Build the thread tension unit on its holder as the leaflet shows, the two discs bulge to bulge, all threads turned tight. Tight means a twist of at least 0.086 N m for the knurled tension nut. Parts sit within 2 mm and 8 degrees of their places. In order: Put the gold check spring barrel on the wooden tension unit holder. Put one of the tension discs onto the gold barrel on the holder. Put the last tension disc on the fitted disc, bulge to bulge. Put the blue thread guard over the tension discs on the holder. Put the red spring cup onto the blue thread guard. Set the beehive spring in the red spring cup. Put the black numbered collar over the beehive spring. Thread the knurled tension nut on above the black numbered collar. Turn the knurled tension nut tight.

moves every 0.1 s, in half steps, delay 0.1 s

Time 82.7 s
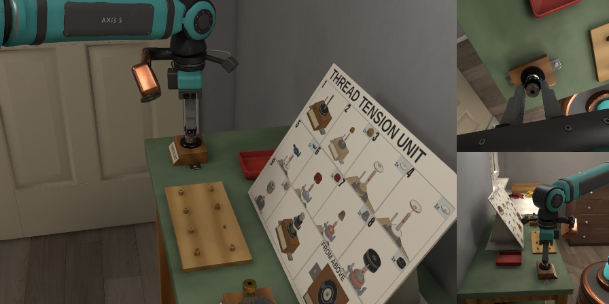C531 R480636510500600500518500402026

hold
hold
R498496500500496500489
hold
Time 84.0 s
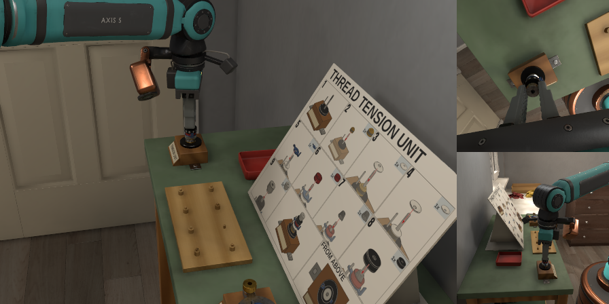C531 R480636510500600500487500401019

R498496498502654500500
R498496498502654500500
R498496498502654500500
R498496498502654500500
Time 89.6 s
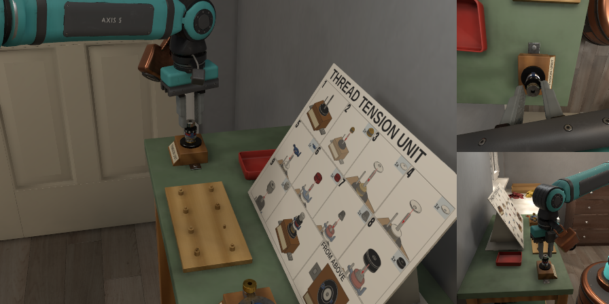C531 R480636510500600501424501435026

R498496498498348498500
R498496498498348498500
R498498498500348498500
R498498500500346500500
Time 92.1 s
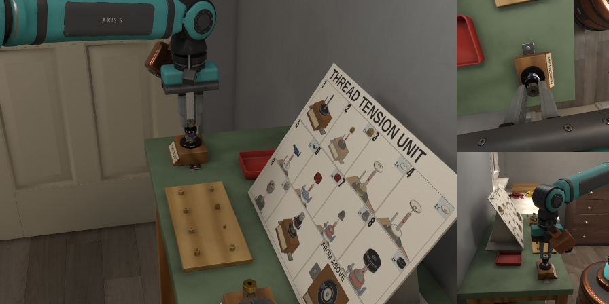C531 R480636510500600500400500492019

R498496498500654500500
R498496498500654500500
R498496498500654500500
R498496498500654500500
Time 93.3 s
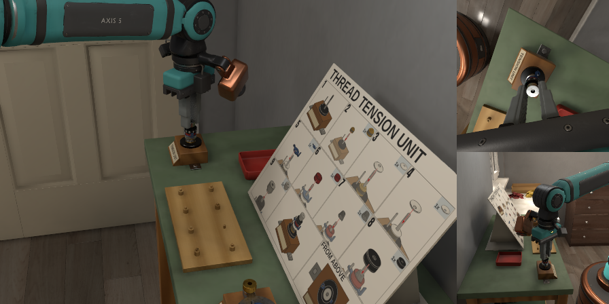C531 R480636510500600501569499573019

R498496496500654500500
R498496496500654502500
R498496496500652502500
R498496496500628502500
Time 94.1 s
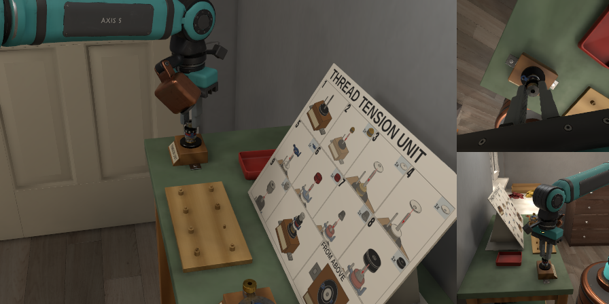C531 R480636510500600501583500445019

hold
hold
R498496496500500500510
R498496496500500500507
hold
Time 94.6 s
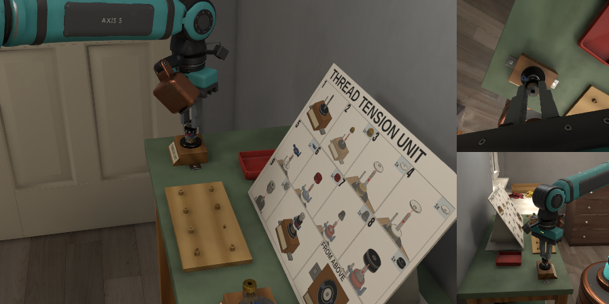C531 R480636510500600501582500443020

hold
R498498500500474500500
R498496500500430500500
R498496500500388498500
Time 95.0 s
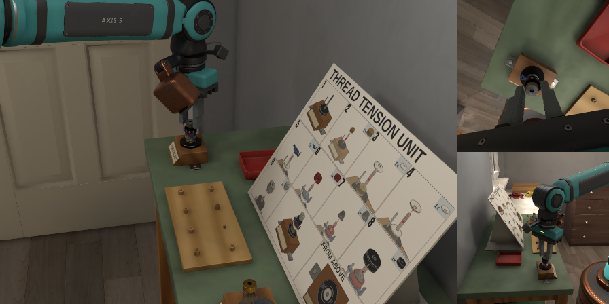C531 R480636509500600501583500445026

R498496498500362498500
R496498498500350498500
R496498498500346498500
R498498500500346498500
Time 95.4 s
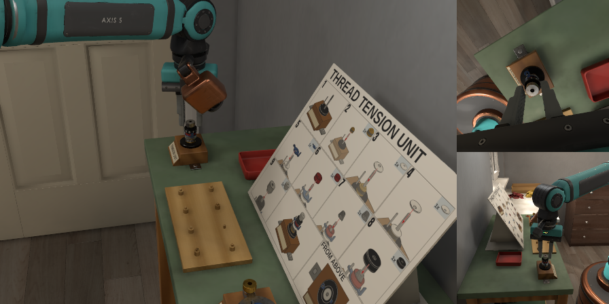C531 R480636509500600500600500507026

R498496500500346498500
R498496498500348498500
R498496498500346498500
R498496498500346500500
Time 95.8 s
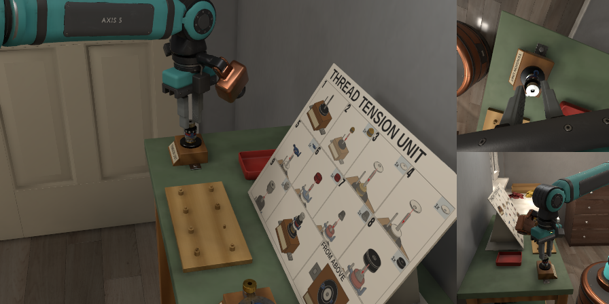C531 R480636510500600500561500579026

R498498498500346500500
R498498498500348500500
R498498498500348498500
R498496498500346498500
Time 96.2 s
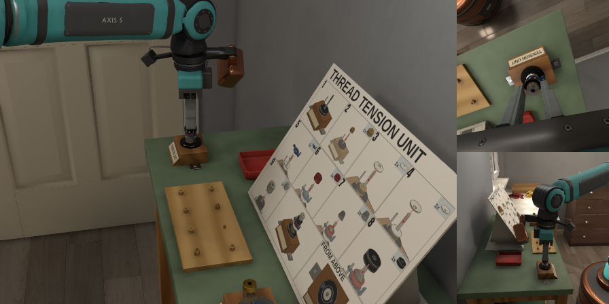C531 R480636510500600500482500598026

R498496498500346500500
R498496498500346500500
R498498500500346500500
R498498500500346500500
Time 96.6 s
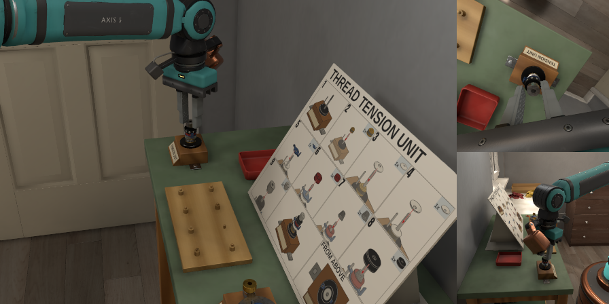C531 R480636509500600500415500552026

R496498500500346500500
R498496498500348500500
R498496498500348500500
R498496498500348500500
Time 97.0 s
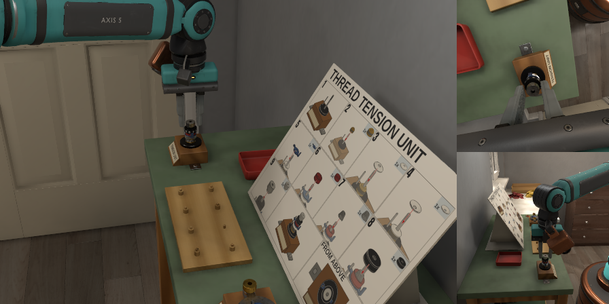C531 R480636510500600500404500472026

R498498498500346500500
R498498498500346500500
R498498498500346500500
R498498498500372500485
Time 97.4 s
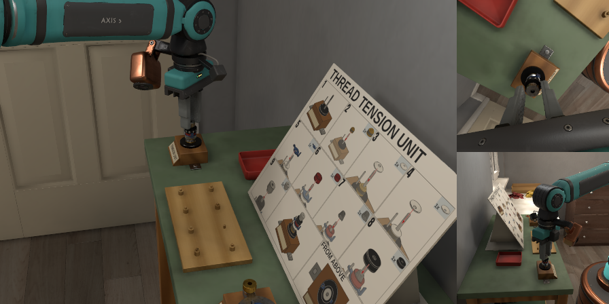C531 R480636510500600501457501410026

R498498500498416498500
R498500498498484500500
R498500498498554500500
R498500498500608500500
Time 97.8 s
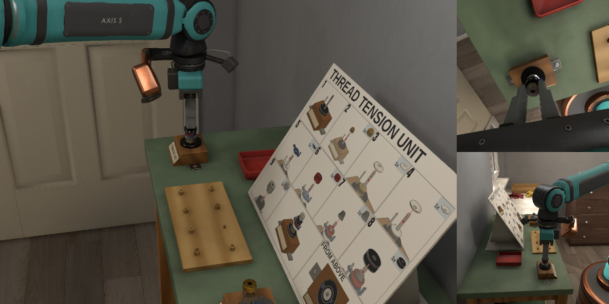C531 R480636510500600501509501400019

R498500498500638500500
R498500498500650500500
R498500498500654500500
R498498498502656500500
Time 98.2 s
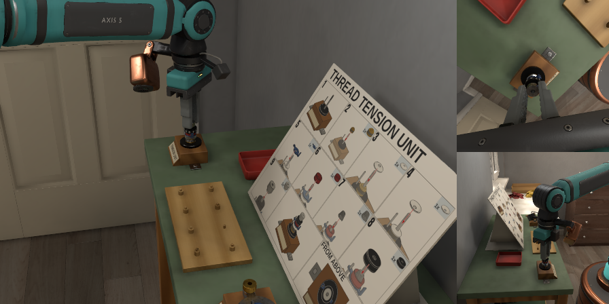C531 R480636510500600500449500414019

R498498498502656500500
R498498498502656500500
R498498498502654500500
R498498498500654500500
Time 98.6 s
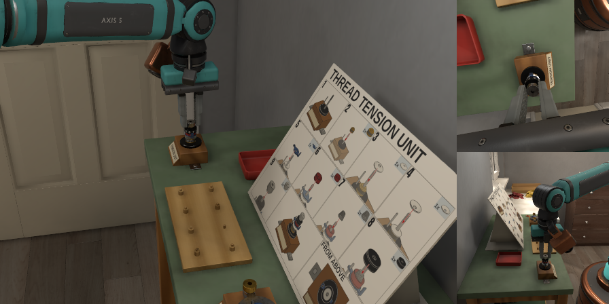C531 R480636510500600500402500481019

R498498498500654500500
R498498498500654500500
R498498498500654500500
R498498498500654500500
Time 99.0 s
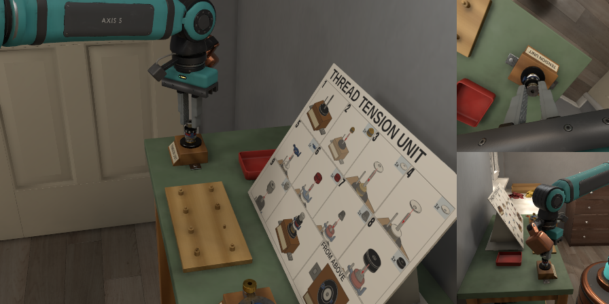C531 R480636510500600500420500561019

R498498498500654500500
R498498498500654500500
R500498498500654500500
R500498498500652500500
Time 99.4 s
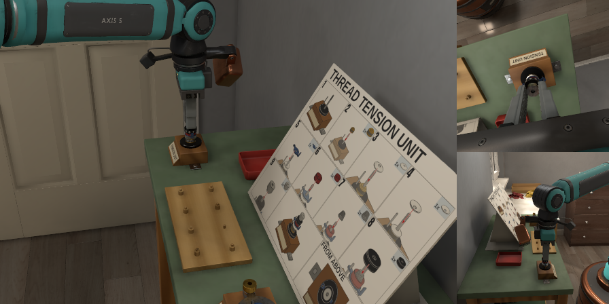C531 R480636510500600501503499600019

R500498498500652500500
R500498498500654500500
R498498498498654500500
R498498496498654500500
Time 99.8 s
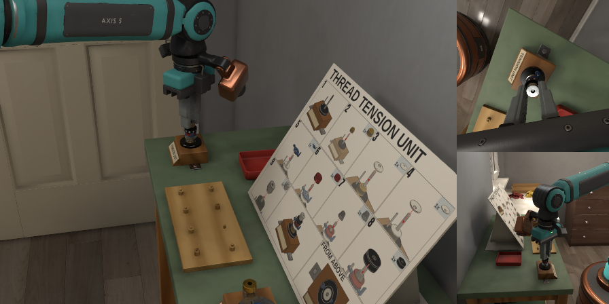C531 R480636510500600501569499573019

R498498498500654500500
R498498498500654500500
R498498500500654500500
R498498500500630502500
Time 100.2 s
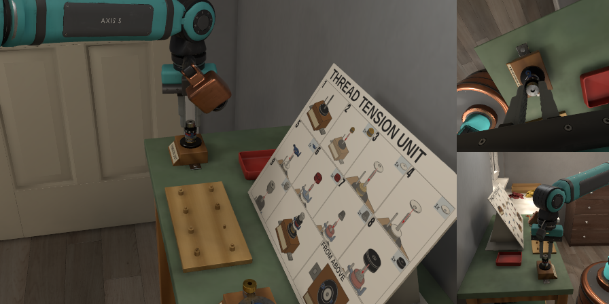C531 R480636509501600500600499498020

R498496500500584500500
hold
R498496498
hold
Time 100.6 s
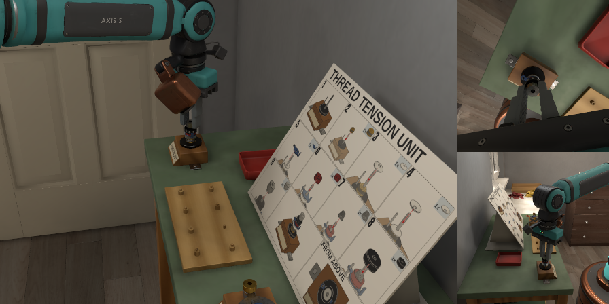C531 R480636510500600500584500445019

R498496498502502500500
hold
hold
R498496498500500500500
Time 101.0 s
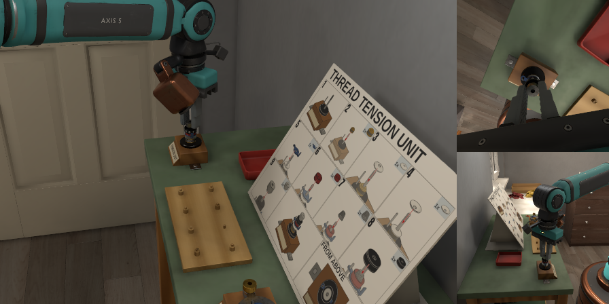C531 R480636510500600500582500443019

R498496498500500500510
R498496498500500500508
hold
hold
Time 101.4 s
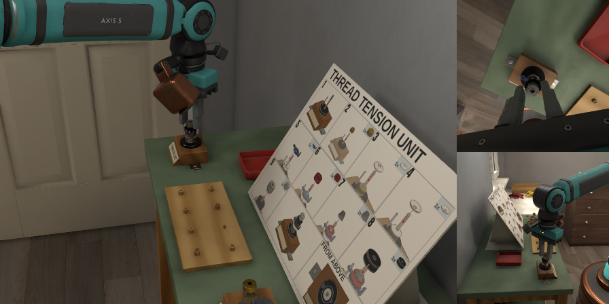C531 R480636510500600501582500443027

R498486498500500500533
R498462498
R498430498
R498396498
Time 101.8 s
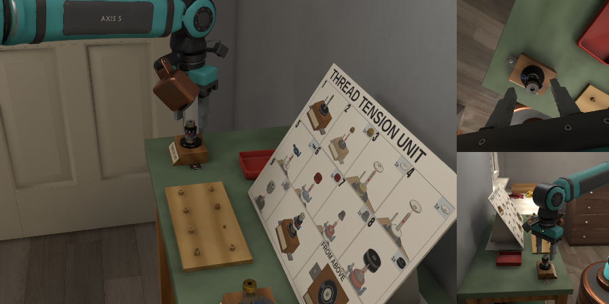C531 R480634509500600500582500443059

R498388500
R498396500
R498424500
R498454498
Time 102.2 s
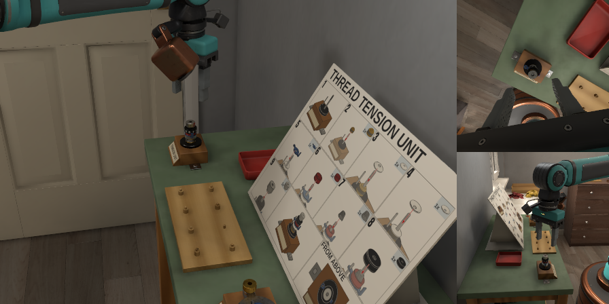C531 R480618510500600501582500443060

hold
hold
hold
hold
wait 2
